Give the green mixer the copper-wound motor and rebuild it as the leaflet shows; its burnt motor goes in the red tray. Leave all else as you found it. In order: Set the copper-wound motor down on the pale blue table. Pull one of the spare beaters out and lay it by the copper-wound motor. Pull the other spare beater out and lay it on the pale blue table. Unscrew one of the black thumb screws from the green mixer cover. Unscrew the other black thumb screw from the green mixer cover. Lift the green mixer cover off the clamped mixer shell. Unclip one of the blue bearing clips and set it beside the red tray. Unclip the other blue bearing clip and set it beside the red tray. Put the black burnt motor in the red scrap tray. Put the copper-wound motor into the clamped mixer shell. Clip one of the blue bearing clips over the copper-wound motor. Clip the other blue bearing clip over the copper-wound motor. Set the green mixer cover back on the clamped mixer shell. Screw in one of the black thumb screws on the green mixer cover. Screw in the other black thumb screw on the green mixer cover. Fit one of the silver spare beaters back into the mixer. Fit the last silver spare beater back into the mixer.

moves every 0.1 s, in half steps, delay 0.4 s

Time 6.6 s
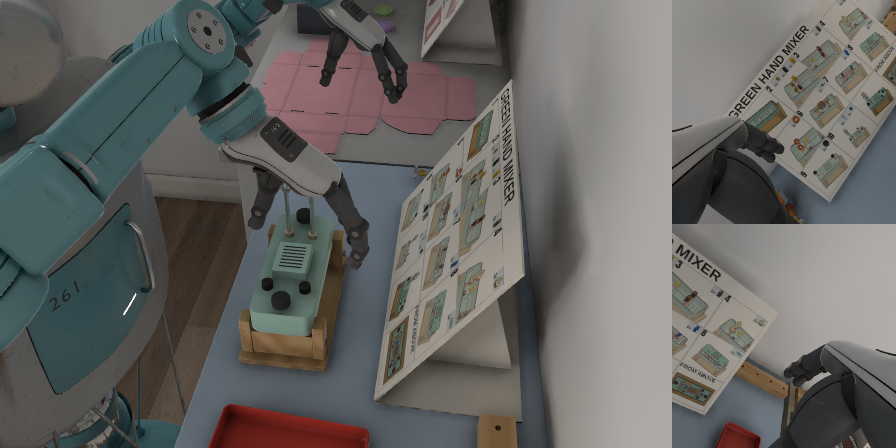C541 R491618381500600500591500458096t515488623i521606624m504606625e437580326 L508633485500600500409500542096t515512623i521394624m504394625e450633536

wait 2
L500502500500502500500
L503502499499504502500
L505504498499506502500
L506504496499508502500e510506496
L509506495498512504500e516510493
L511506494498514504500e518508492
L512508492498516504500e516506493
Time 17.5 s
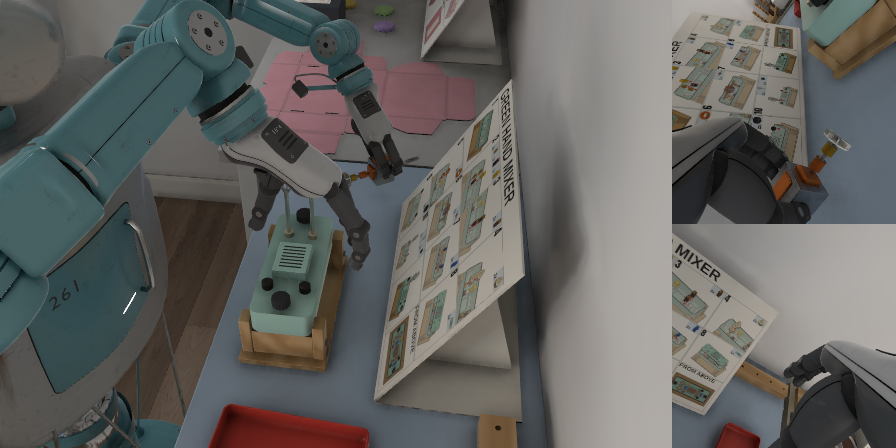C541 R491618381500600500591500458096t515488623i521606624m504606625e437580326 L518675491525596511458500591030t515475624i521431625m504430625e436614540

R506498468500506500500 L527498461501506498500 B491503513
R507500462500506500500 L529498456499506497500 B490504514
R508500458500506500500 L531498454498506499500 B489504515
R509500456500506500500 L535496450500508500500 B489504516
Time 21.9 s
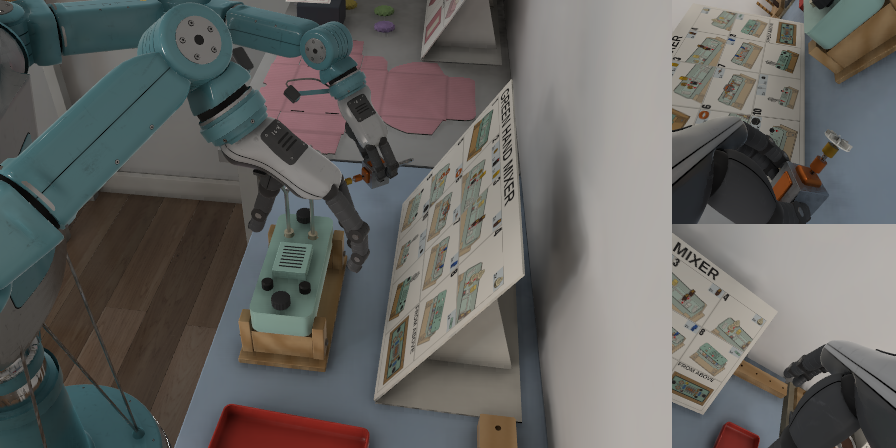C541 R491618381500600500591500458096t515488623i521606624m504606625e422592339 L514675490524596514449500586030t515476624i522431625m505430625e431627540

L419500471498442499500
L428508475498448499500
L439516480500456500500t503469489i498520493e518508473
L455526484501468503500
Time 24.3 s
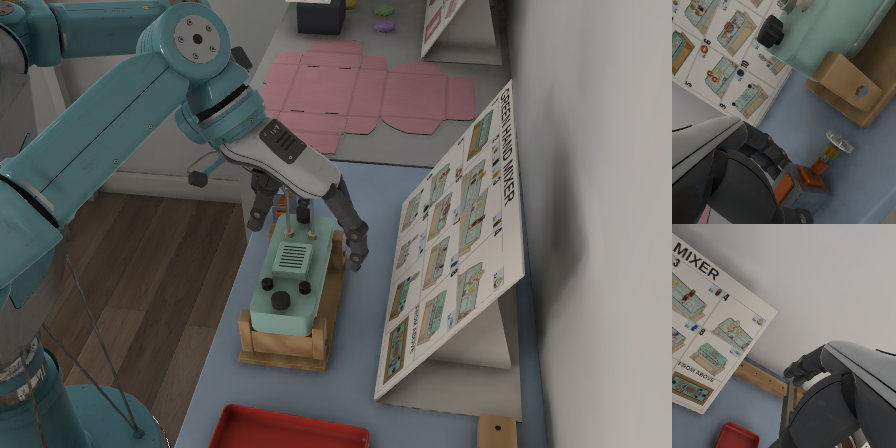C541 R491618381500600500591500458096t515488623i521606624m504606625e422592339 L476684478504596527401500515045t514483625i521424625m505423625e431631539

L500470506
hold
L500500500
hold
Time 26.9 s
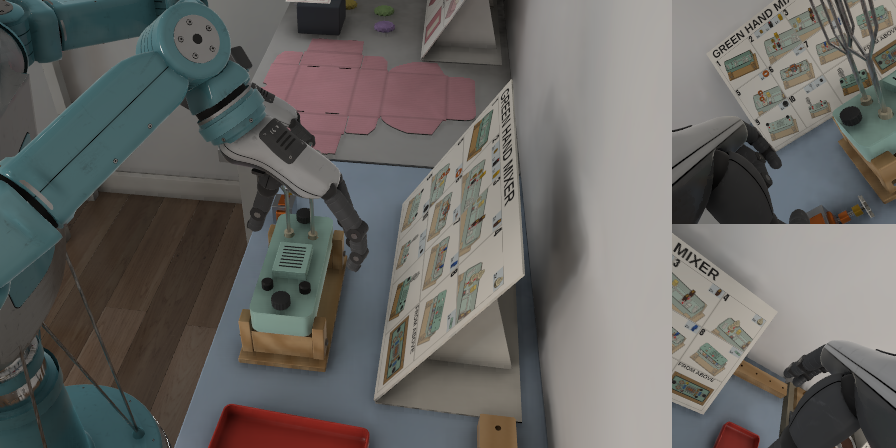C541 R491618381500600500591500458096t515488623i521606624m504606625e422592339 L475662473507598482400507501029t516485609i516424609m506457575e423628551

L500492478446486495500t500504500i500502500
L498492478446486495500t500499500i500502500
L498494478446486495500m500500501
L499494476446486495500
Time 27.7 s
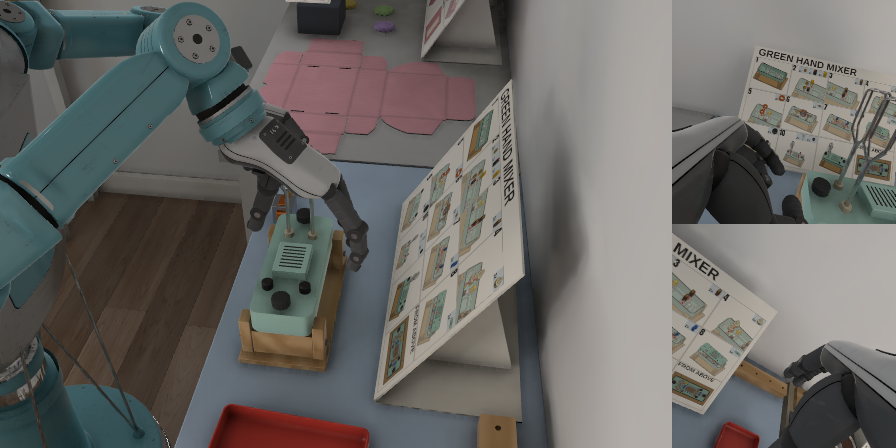C541 R491618381500600500591500458096t515488623i521606624m504606625e422592339 L476656462522556420403503475014t517474607i517434608m506457574e410646559

L512498449460490497500
L520498441475492498500e506558421
L522498440487496499500e520534428
L520498445e526518441
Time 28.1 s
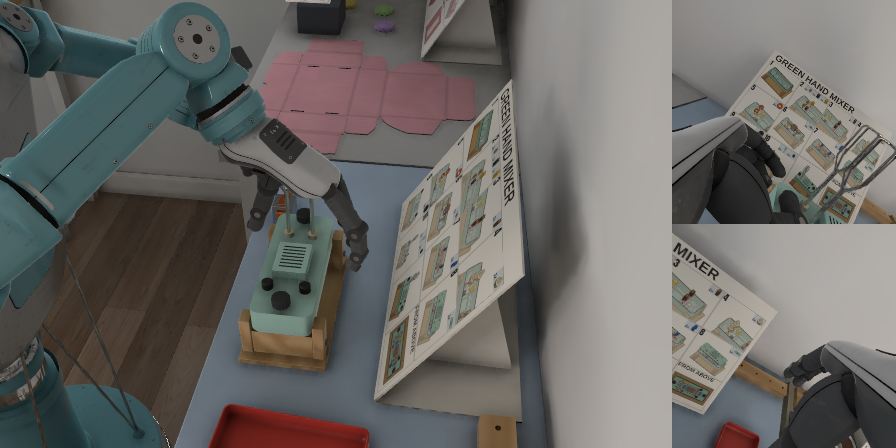C541 R491618381500600500591500458096t515488623i521606624m504606625e422592339 L476653455532520407406494467009t517470606i518437607m506456574e404662553

L517502453e521510453
L509500471e514504471
Le506500490
L500500500
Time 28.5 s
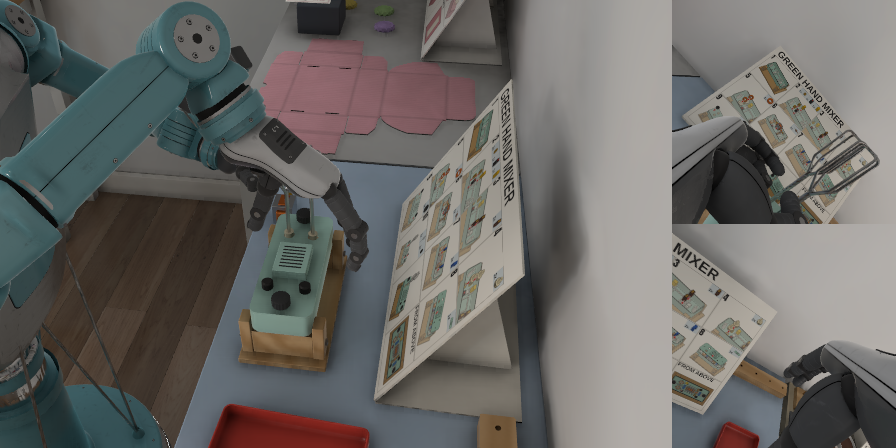C541 R491618381500600500591500458096t515488623i521606624m504606625e422592339 L479651444536501407408488464011t517471606i517434607m506457574e405674537

hold
Lt501498500i500502500
Lt501495500i501504500
Li501504500
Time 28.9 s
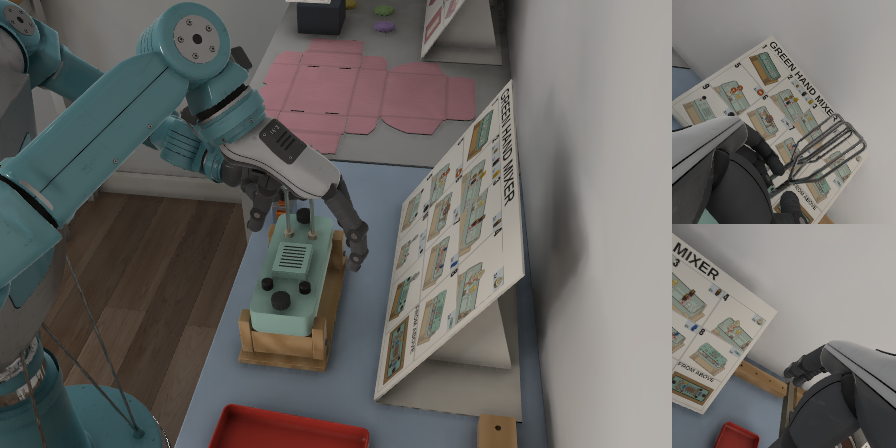C541 R491618381500600500591500458096t515488623i521606624m504606625e422592339 L482651437536500407408488464011t517471606i517434607m506457574e408676531

Li500505500
Li500504500
Li500504500
Lt500498500i501505500
Lt500497500
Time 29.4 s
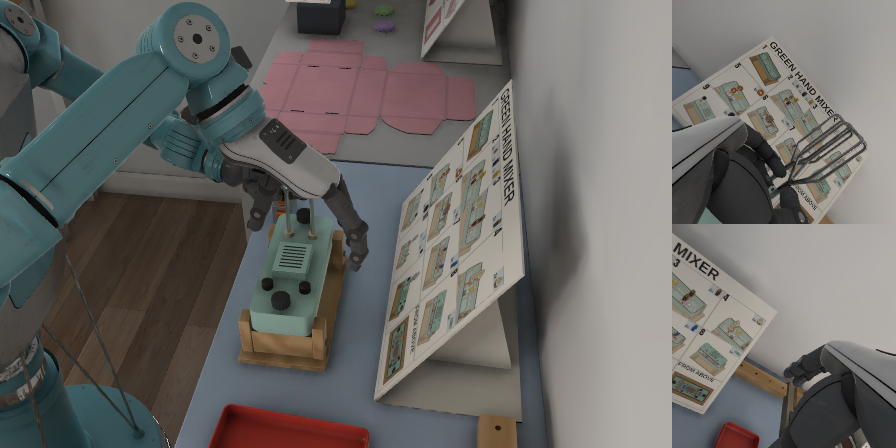C541 R491618381500600500591500458096t515488623i521606624m504606625e422592339 L482651437537501407408488464005t518467606i518438607m506457574e408676531

Li501505500
Lt499497500i500505500
Lt500497500
Lt501496497i501504497m500500499
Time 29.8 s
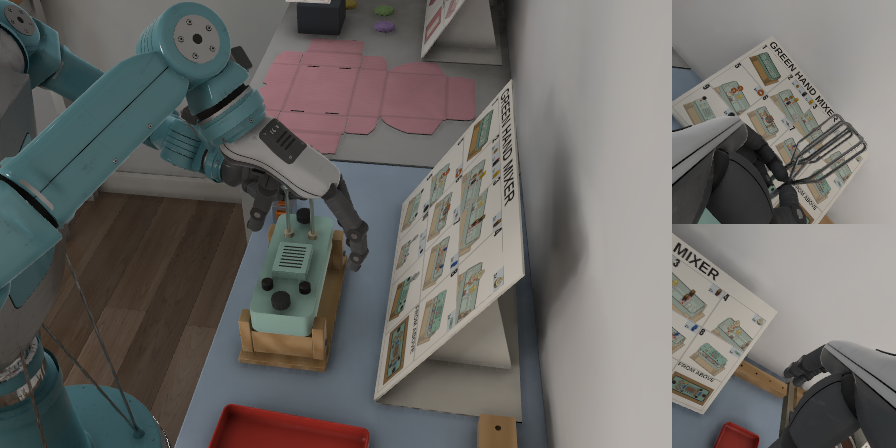C541 R491618381500600500591500458096t515488623i521606624m504606625e422592339 L482651437537501407408488464000t518465606i519443608m506457574e408676531

Lt501490493i502510493m500500497
Lt502485489i503515488
Lt502486491m500500497
Lt502484491i502516489m500500497
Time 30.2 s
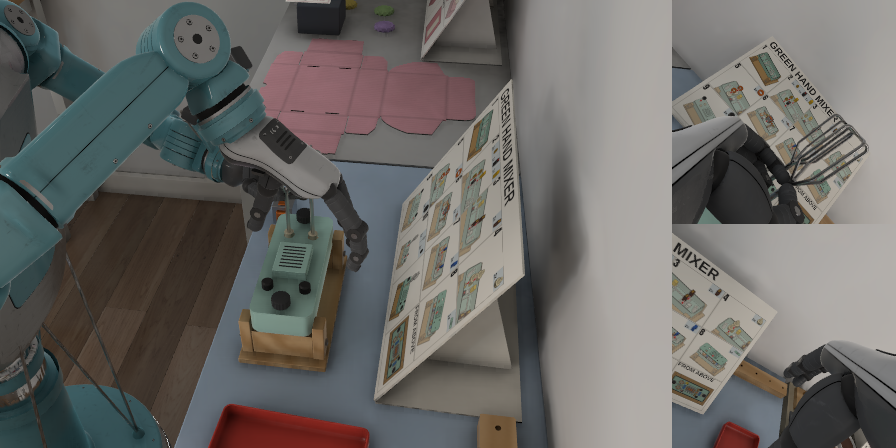C541 R491618381500600500591500458096t515488623i521606624m504606625e422592339 L482651437537501407408488464000t518463607i519447609m506457574e408676531

Lm500500497
Lm500500497
Lm500500497
hold
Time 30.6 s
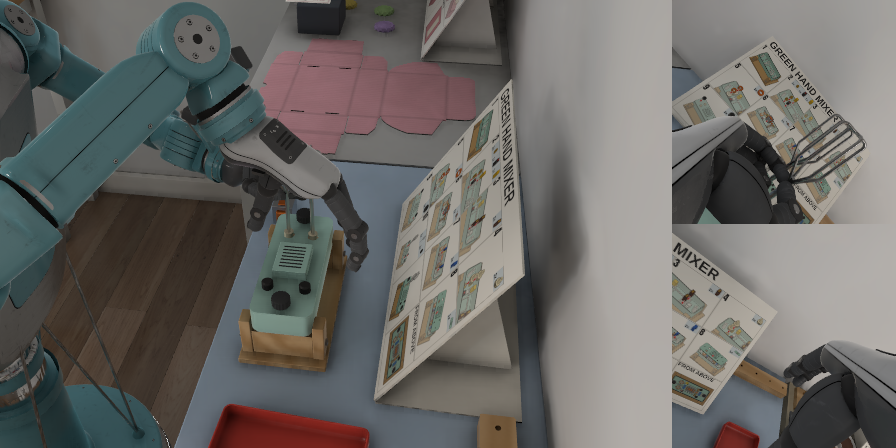C541 R491618381500600500591500458096t515488623i521606624m504606625e422592339 L482652437537501407408488464000t518461605i520447607m506457571e408676531

L500496500m500500497
L500490500
L500478500
L499462502m500499498
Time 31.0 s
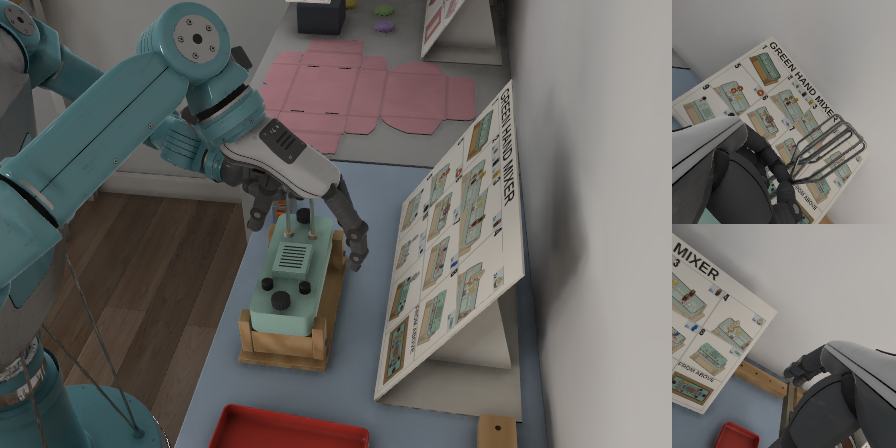C541 R491618381500600500591500458096t515488623i521606624m504606625e422592339 L482651437537501407408488464000t517461605i519447608m506456567e408676531

L495446513504500502500e527466518
L487448532515500506500e532446539
L481474557532500513500e524428568
L481496579544500518500e516414584
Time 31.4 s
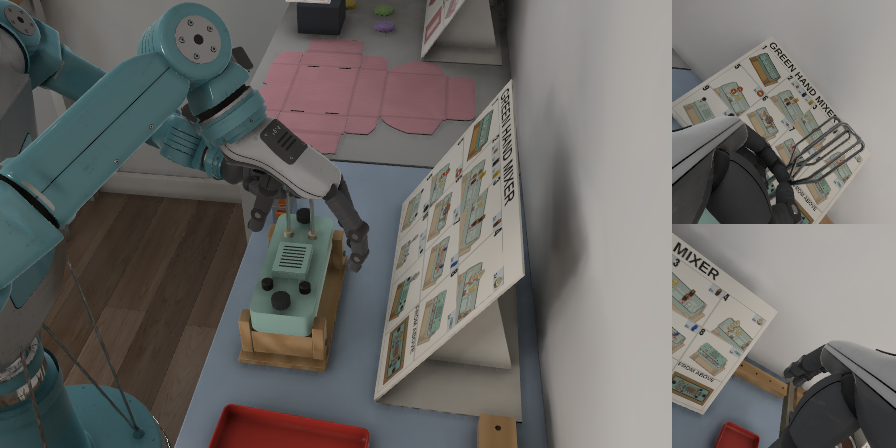C541 R491618381500600500591500458096t515488623i521606624m504606625e422592339 L482650437537501407408487464000t516461605i519447608m506456564e409675531

L497520576552500521500e515414569
L519538560556500523500e521424539
L533546546557500523500
L537548541557502523500
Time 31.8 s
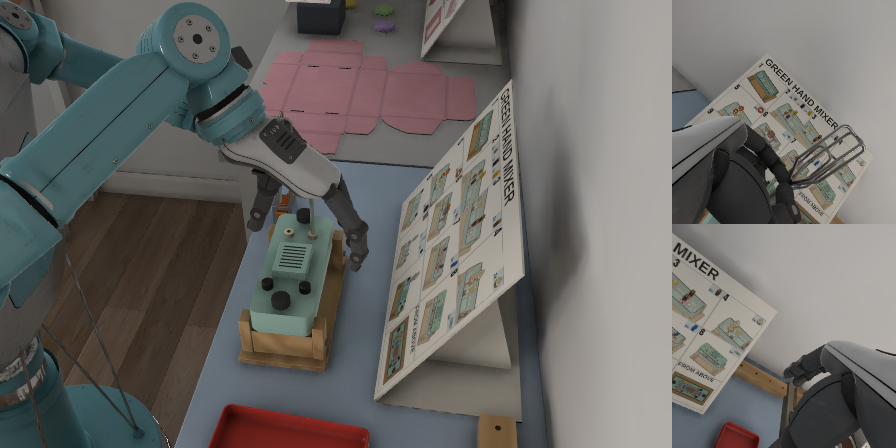C541 R491618381500600500591500458096t515488623i521606624m504606625e422592339 L479642446536517408409488461000t516461605i519448608m506455563e414665539

L538550539557502523500
L540550540556500523500
L540552540556500523500
L539552537556500523500
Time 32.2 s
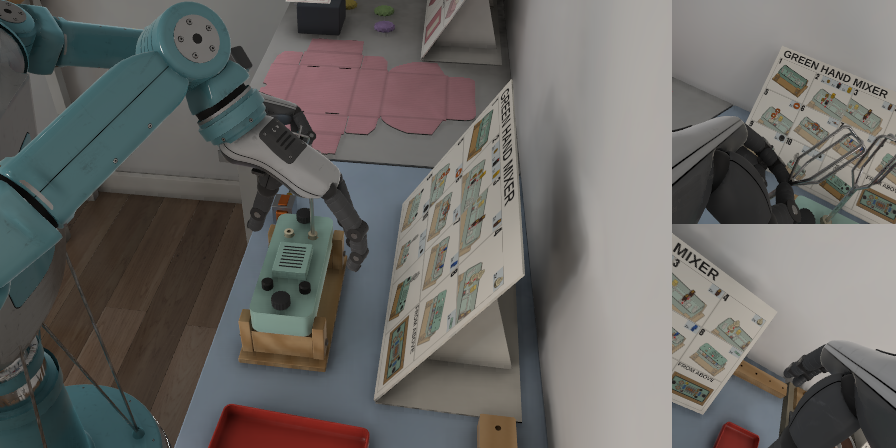C541 R491618381500600500591500458096t515488623i521606624m504606625e422592339 L483651459531557424410490457000t516461605i519448608m506455563e418649548

L539556537556500521500e537468452
L538560535555500520500t505485491e534474449
L530564527543498515500e525492454
L520566519530498512500e514508465
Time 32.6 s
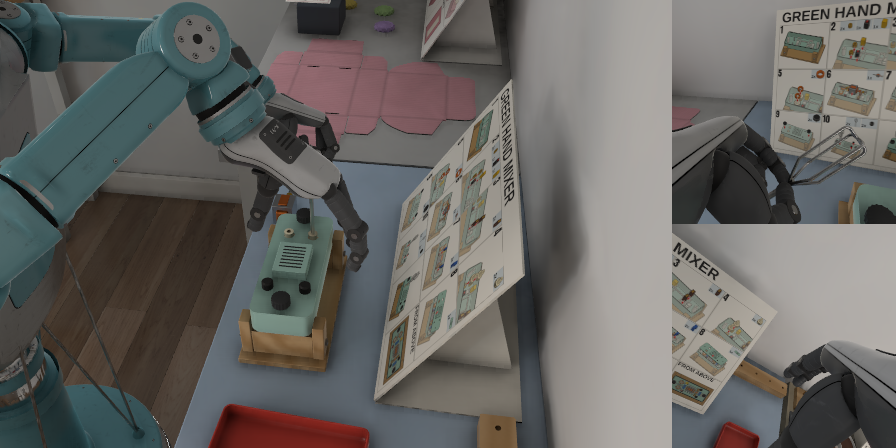C541 R491618381500600500591500458096t515488623i521606624m504606625e422592339 L491663469518587453411493454000t516461605i519447608m506455563e426641543

L511566511517500507500e505518478
L504564506508500501500e498524488
L502558501
L502550501
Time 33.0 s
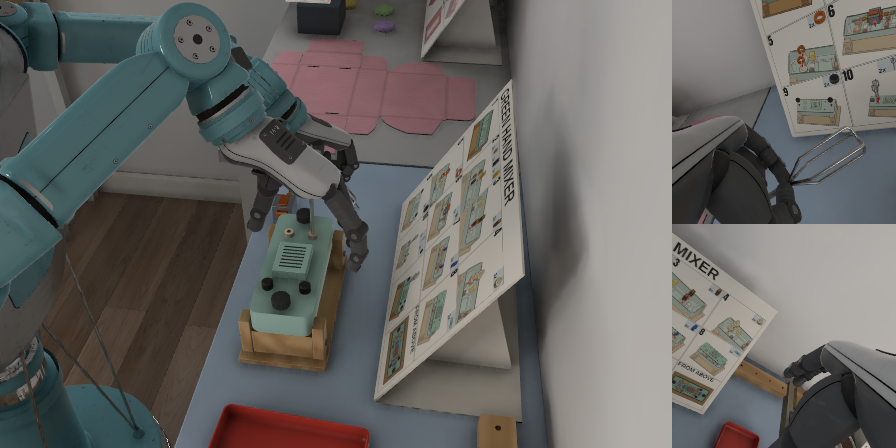C541 R491618381500600500591500458096t515488623i521606624m504606625e422592339 L497677477505599486412498452000t516461606i519447608m506455563e432636533

L500530500500500500500
L498512499
hold
hold
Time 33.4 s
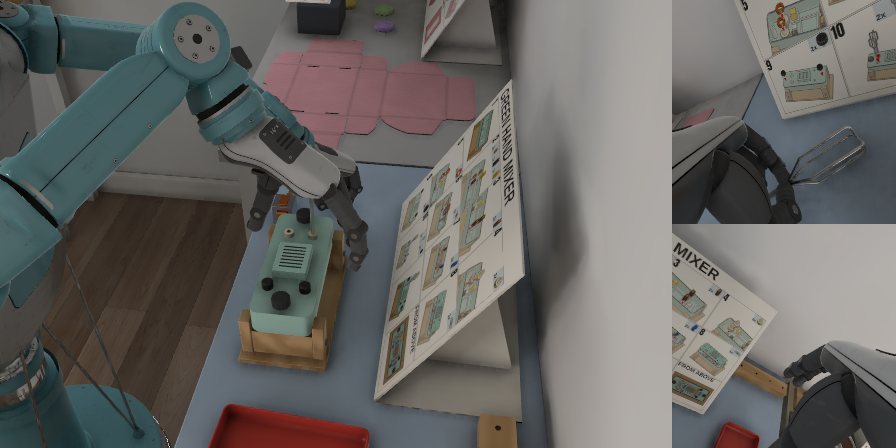C541 R491618381500600500591500458096t515488623i521606624m504606625e422592339 L499690478503600492412499452000t517461606i519447608m506455563e432641530

Lt504488493i502513490
L500500500t502495498i501506497
Lt500501500i499500500
Li500499500
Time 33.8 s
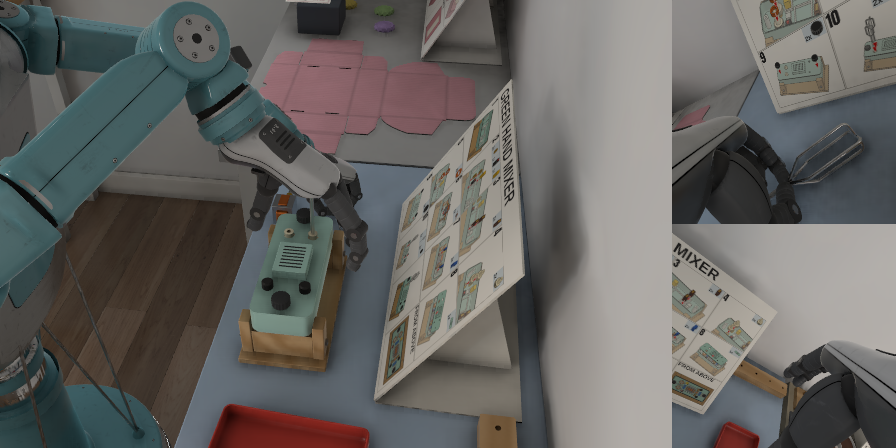C541 R491618381500600500591500458096t515488623i521606624m504606625e422592339 L498693478503600492412499452000t517461605i519447608m506455563e432643530

Lt500502500i500498500
L500494500t500502500i500497500
L500472500t500505500i499494499m500500501
L500448500t500509500i499489499m500501505
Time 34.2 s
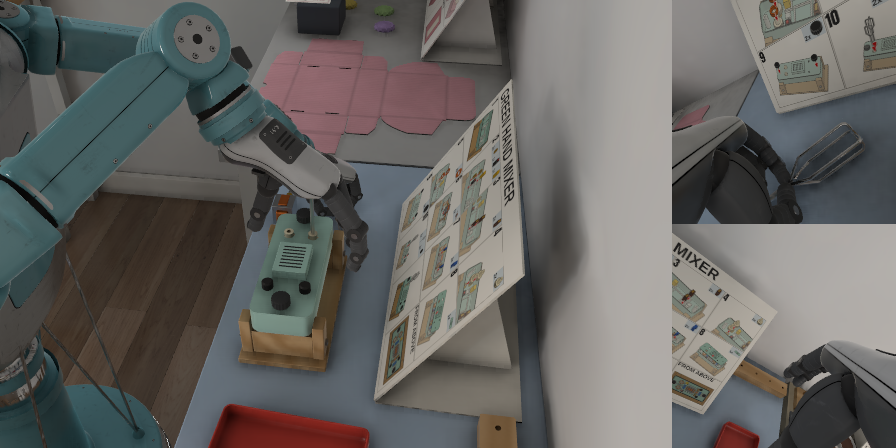C541 R491618381500600500591500458096t515488623i521606624m504606625e422592339 L498693478503600492412499452000t517463606i519447609m506455563e432643530

L498428499496500498500t500507501i498491500m500502507
L496420494489500495500i499495500m500501507e502466516
L489430485472500489500m500500506
L483446478457500483500t501500500m500499504
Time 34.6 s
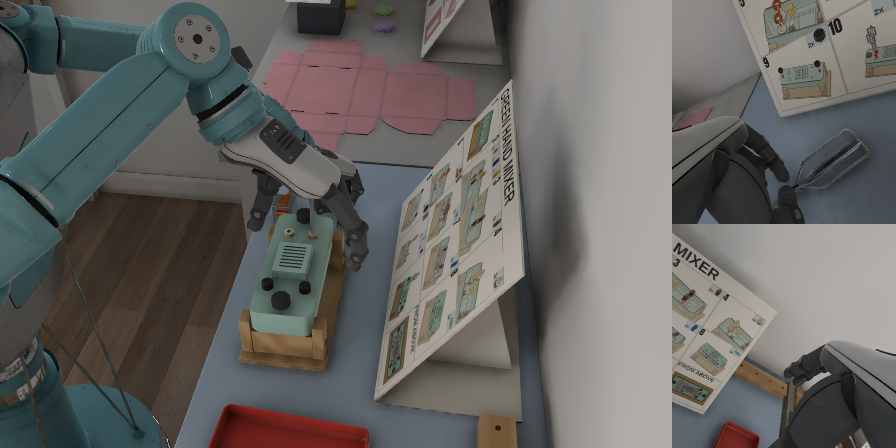C541 R491618381500600500591500458096t515488623i521606624m504606625e422592339 L498689478503600492412499452003t517466606i519442608m506456563e432642530

L481462473447500481500
L480468470445500480500
L480474470446500478500m500500501
L480474470446500478500e457538541
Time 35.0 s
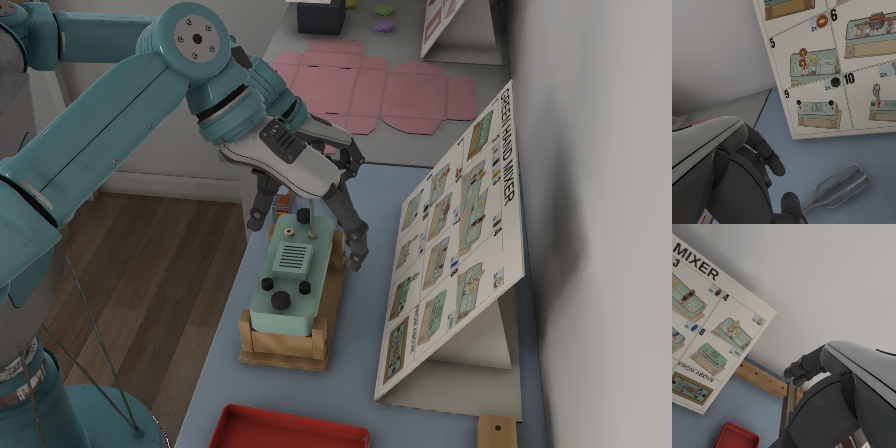C541 R491618381500600500591500458096t515488623i521606624m504606625e422592339 L497674475509597478412498452011t517472607i518435608m506457572e432637534

L480474470446500478500e458538535
L480476470446500478500
L480478468446500478500
L481478466446502478500
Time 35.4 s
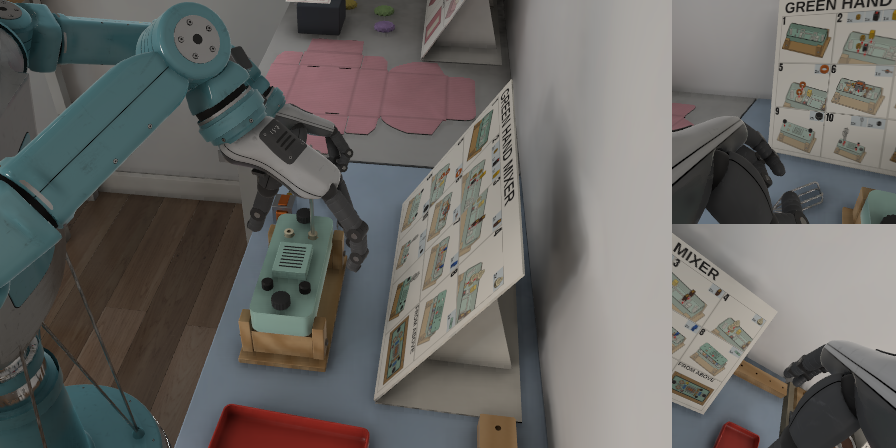C541 R491618381500600500591500458096t515488623i521606624m504606625e422592339 L493666468523579443411493454011t518472606i518435608m506457574e424644544

L481478466446500478500
L482478465446500478500
L489480452452500480500
L500486442461500484500e484568433
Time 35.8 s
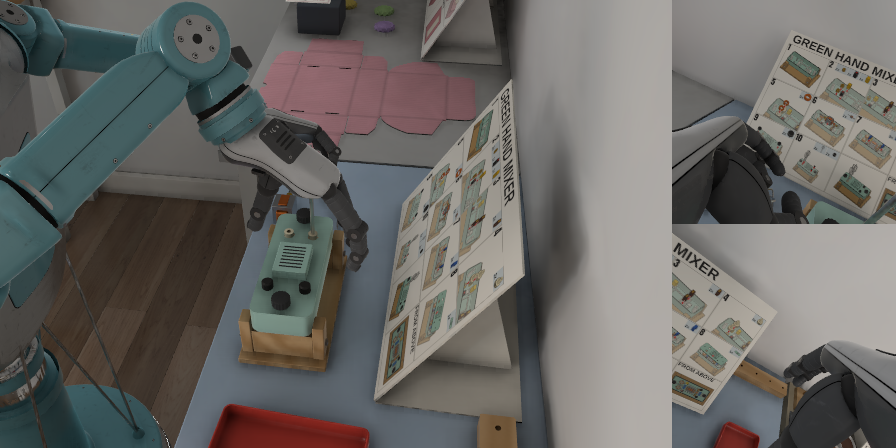C541 R491618381500600500591500458096t515488623i521606624m504606625e422592339 L489659460533547418410489458011t518472606i518435608m506457574e415653549

L511492435474500489500e503548428
L519496437487500495500
L521500444
L519500454
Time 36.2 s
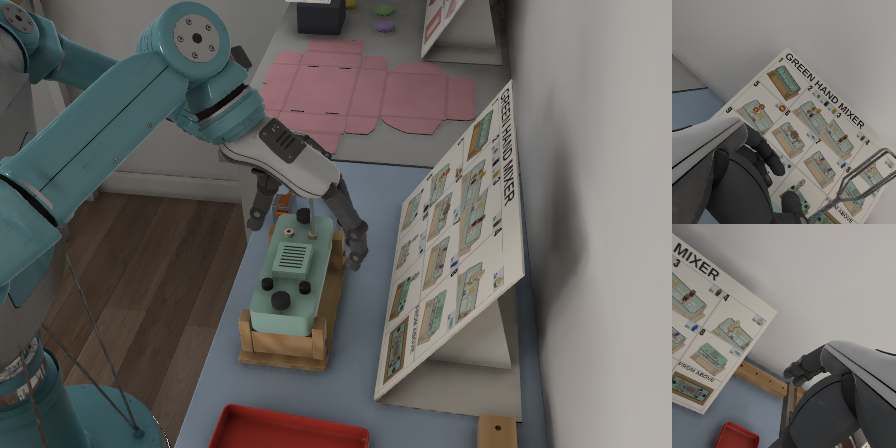C541 R491618381500600500591500458096t515488623i521606624m504606625e422592339 L486653451536510407408488463011t518472606i518435608m506457574e407668543

L511500474500498500500
L504500491
hold
hold
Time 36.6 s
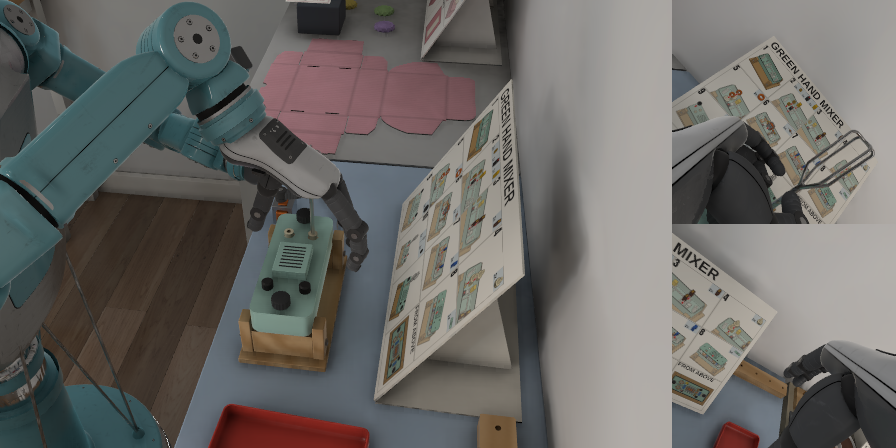C541 R491618381500600500591500458096t515488623i521606624m504606625e422592339 L490652438536500407407488464011t518472606i518435608m506457574e409675529

Lt500495500i500505500
hold
Li501505500
Lt500498500i501505500
Li501505500
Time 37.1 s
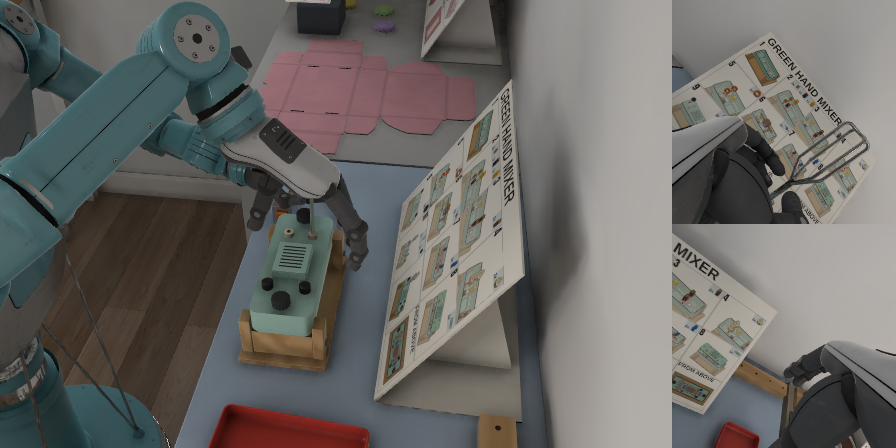C541 R491618381500600500591500458096t515488623i521606624m504606625e422592339 L491652436537500407408488463011t518472606i518435608m506457574e411676525

Lt500498500i500505500
Lt500497500i500505500
Lt500497500i500505500
Lt500497500
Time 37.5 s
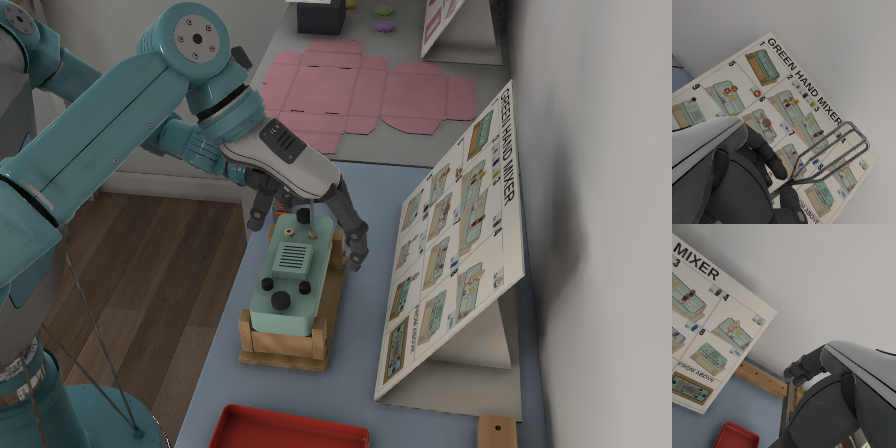C541 R491618381500600500591500458096t515488623i521606624m504606625e422592339 L491652436537500407408488463003t518467607i518441608m506457574e411676525

Lt501498498i501503498
Lt501491494i502509494m500500497
Lt502485490i503514489
Lt502485490i503514489m500500497
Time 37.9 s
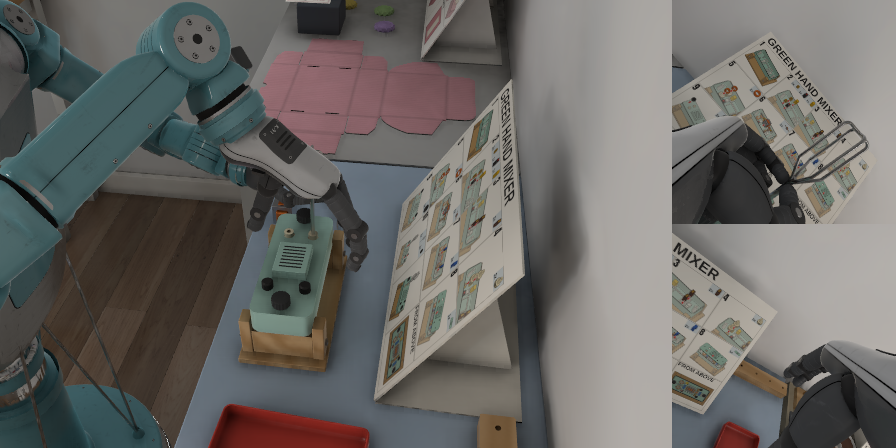C541 R491618381500600500591500458096t515488623i521606624m504606625e422592339 L491652436537500407408488463000t518464607i519446608m506457574e411676525

Lt502484491i503515490m500500497
Lm500500497
Lm500500497
Lm500500497
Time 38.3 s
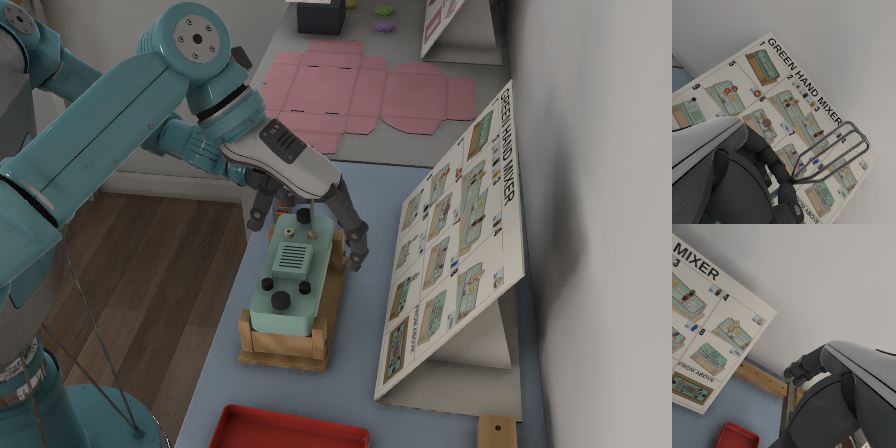C541 R491618381500600500591500458096t515488623i521606624m504606625e422592339 L491652436537500407408488463000t518462605i520448607m506456572e411676525

L500498500
L500494500i504515489m500500497
L500484500
L500472500
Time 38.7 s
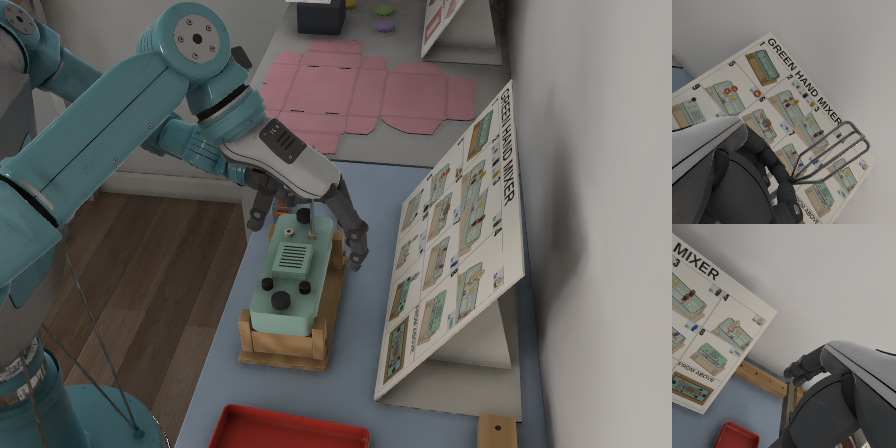C541 R491618381500600500591500458096t515488623i521606624m504606625e422592339 L491652436537500407408488463000t518462605i519449608m507456568e411676525

L498456506502500501500m500499498e523474513
L489442521508500501500e530456534
L484462545522500509500
L481484572537502515500
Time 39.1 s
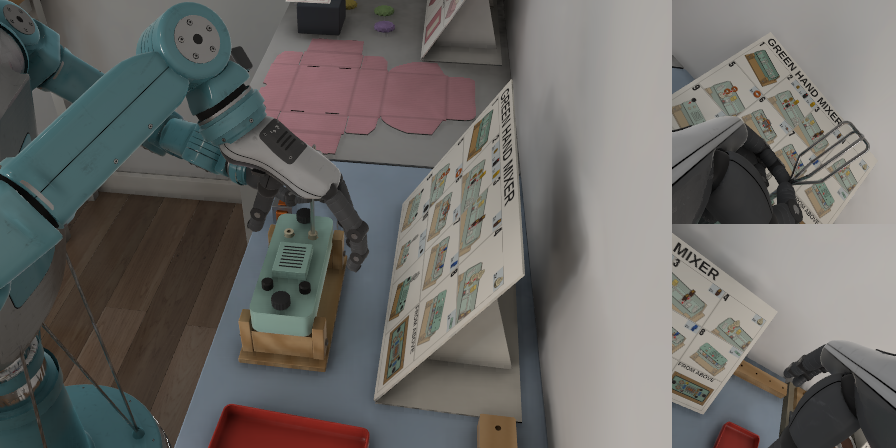C541 R491618381500600500591500458096t515488623i521606624m504606625e422592339 L491651436537501407408488463000t517462605i519448608m507456565e411676525

L490506589550502520500
L512528589556500523500
L532542582557500523500e515418547
L543548576557500523500e519428527
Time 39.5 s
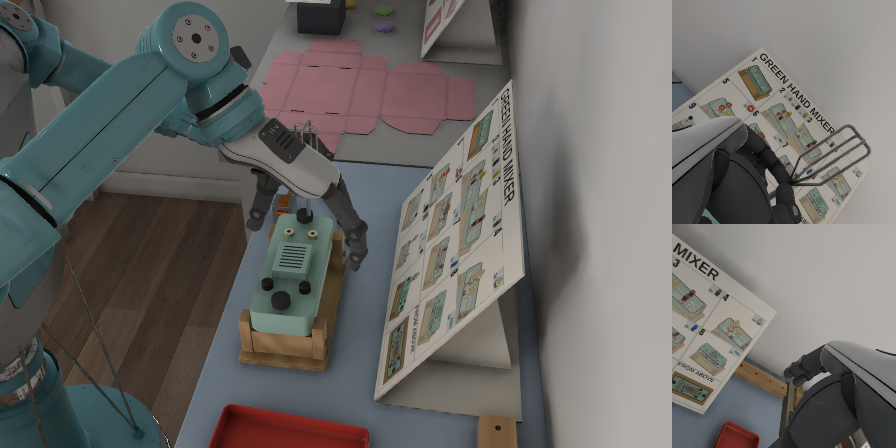C541 R491618381500600500591500458096t515488623i521606624m504606625e422592339 L489642441537508408408488462000t516462605i519449608m507455563e416668532

L545550574557500523500
L546552573556500523500
L547550571556500523500
L548552569557500523500
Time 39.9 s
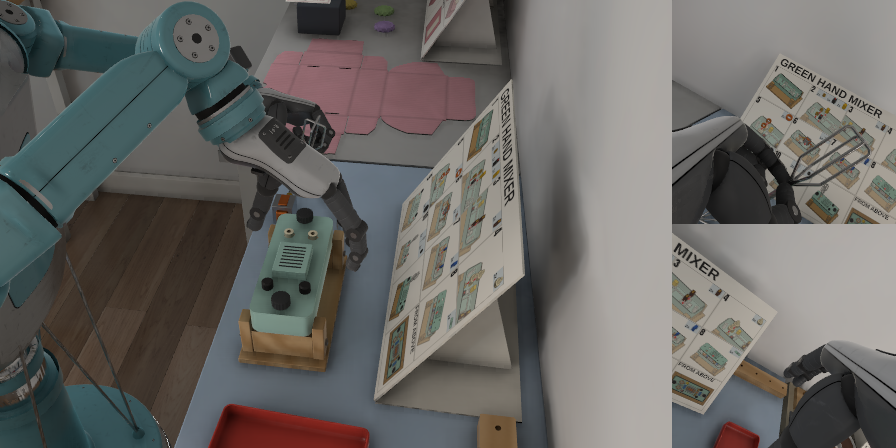C541 R491618381500600500591500458096t515488623i521606624m504606625e422592339 L491648459533547418410490458000t516462605i519449608m507455563e419651547

L546554568557500523500
L546558568556500523500
L541560560548500520500
L530564542536500512500e521494465
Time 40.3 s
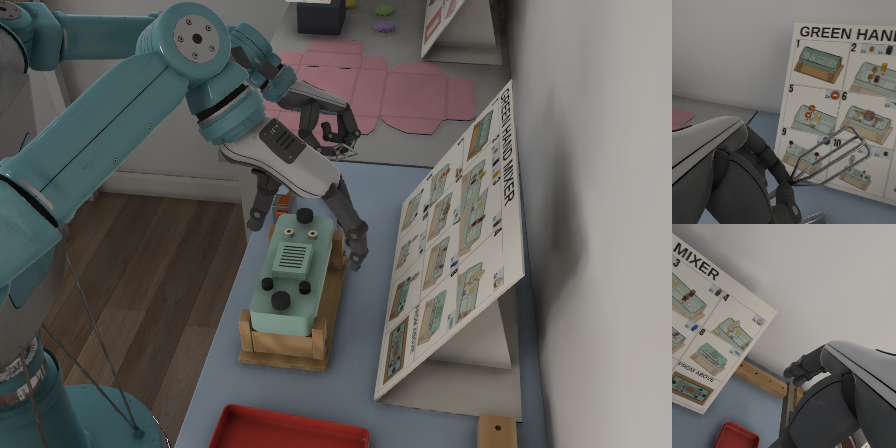C541 R491618381500600500591500458096t515488623i521606624m504606625e422592339 L500661476522580445411493454000t516462605i519448608m507455563e424640547

L519564527523500507500t505484491
L509564515514500503500
L504562506
L502558501
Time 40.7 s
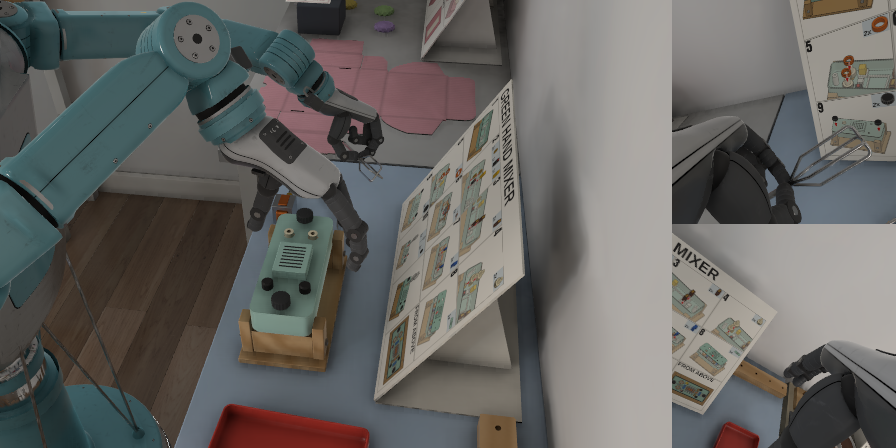C541 R491618381500600500591500458096t515488623i521606624m504606625e422592339 L509674491507598480412496453000t516462605i519448608m507455563e430636539

L500544500
L500524500
L500506500
hold
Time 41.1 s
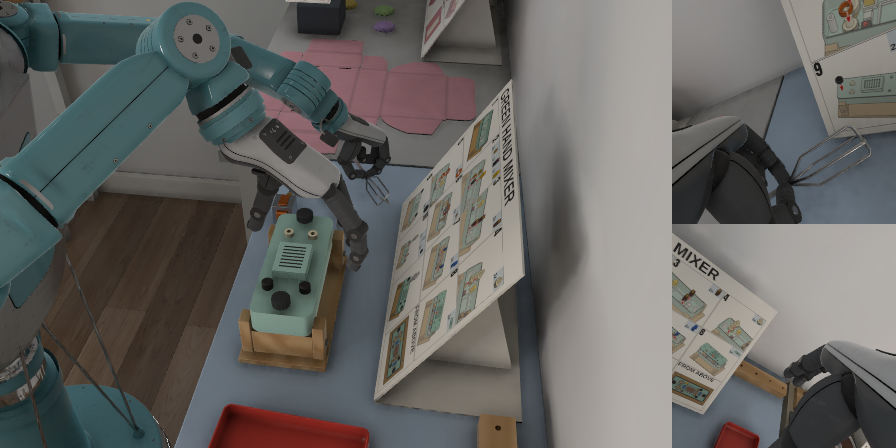C541 R491618381500600500591500458096t515488623i521606624m504606625e422592339 L512687496503600492412499453000t516462605i519448608m507455563e431639534

hold
Lt503490495i502510493
L500498500t500498499i500502499
Lt500501500i500499500
